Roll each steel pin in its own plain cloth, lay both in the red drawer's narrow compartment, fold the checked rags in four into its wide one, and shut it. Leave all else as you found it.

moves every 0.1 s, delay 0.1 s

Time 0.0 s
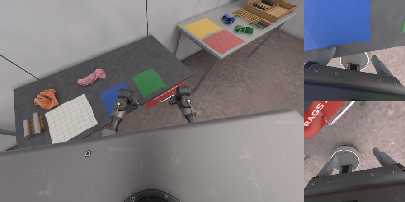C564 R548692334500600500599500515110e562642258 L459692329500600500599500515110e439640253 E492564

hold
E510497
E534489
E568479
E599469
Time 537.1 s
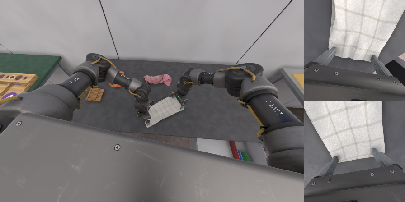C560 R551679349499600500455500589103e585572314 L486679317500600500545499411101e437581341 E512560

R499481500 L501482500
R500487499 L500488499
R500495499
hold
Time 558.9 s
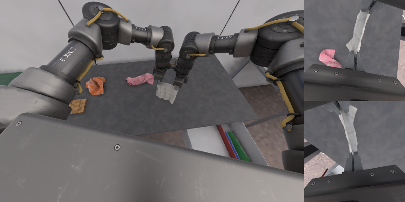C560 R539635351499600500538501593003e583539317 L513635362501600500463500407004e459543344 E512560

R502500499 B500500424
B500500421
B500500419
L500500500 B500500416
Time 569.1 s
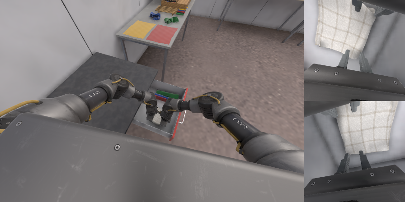C560 R525713319500600502537498593032e569601304 L499713330502600503463503407035e453600331 E512560

R499477497498500501500 L499477496497500501500e498484511
R500473500 L500472500e497481512
R501469502499500500503 L500469501499500501503
R502464504 L501464503500500500500
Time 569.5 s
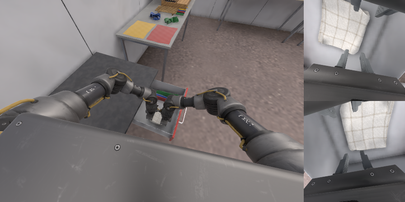C560 R524703318499600500537500593038e573595307 L499703329501600500463500407038e451593335 E512560

R502461505 L502462504
R502459506 L502459506
R503459506500500500503 L502459507500500500504
R507460506 L501459509e497470512
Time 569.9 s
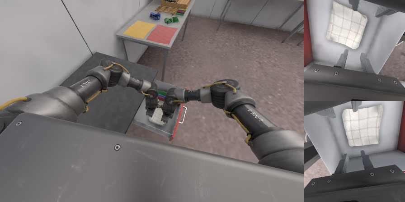C560 R525688320499600500537500593041e577586311 L499688331501600500463501407042e448583340 E512560

R511460505 L498460511e495467512
R517460505 L494460514e491468511
R522460505499500500504 L490460516499500501503
R527460505 L486459520
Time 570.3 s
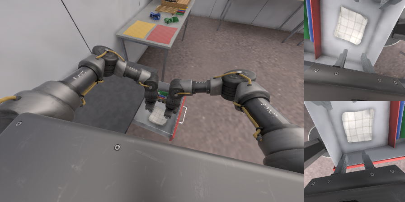C560 R530672322499600500537500593045e585575314 L498672335501600501463501407045e445570344 E512560

R528461504e530468499 L486461521
R521474502e520476499 L490474514
L496489506
hold
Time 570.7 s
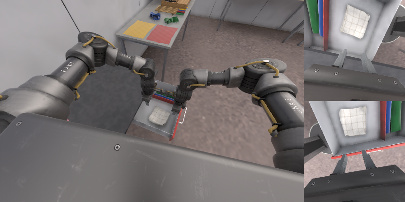C560 R539660324499600500537501593045e594566314 L494660342500600500463500407045e440562346 E512560

hold
hold
hold
hold
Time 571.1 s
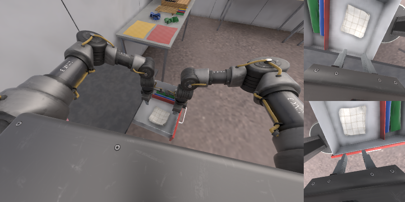C560 R539660323499600499537501593045e594566313 L494660342500600500463500407045e440562346 E512560

L501500499
hold
hold
hold
B500500501
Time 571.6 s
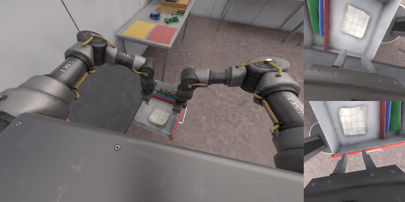C560 R539660323499600499537501593045e593566313 L494660342500600500463500407045e440562346 E512560

B500500507
B500500516
B500500525
L498500500 B500500533
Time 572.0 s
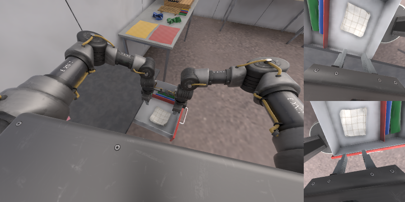C560 R539660323499600499537501593045e593566314 L494660342500600500463500407045e440562346 E512560

R498499500 L498500500 B500500540
B500500548
L499500500 B500500555
B500500562
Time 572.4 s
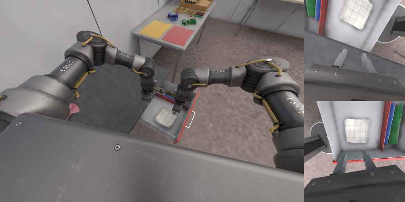C560 R539660323499600499537501593045e593566314 L493660342500600500463500407045e440562346 E512560

B500500566
R499500500 B500500572
B500500576
B500500579
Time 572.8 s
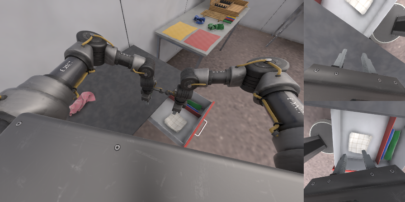C560 R539660323499600499537501593045e593566313 L493660342500600500463500407045e440562346 E512560

L499500499 B500500581
B500500584
B500500586
B500500586
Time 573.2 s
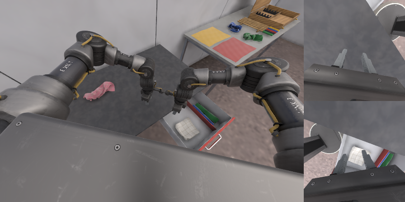C560 R539660323499600499537501593045e593566313 L493660342500600500463500407045e440562346 E512560

B500500586
B500500583
B500500580
B500500579
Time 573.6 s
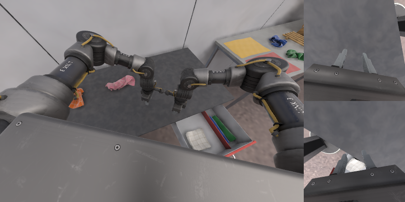C560 R539660323499600499537501593045e593566313 L493660342500600500463500407045e440562346 E512560

B500500574
B500500570
B500500563
B500500558
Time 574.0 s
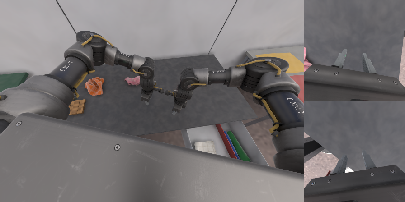C560 R539660323499600499537501593045e593566313 L493660342500600500463500407045e440562346 E512560

L501499500 B500500550
R501500500 B500500544
B500500536
L501500500 B500500528
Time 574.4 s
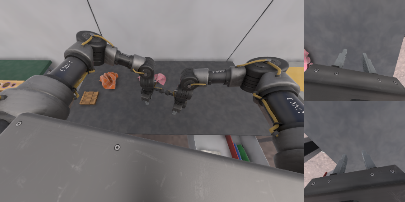C560 R539660324499600499537501593045e593566314 L493660342500600500463500407045e440562346 E512560

B500500520
R501500499 L502500499 B500500512
R502500499
hold
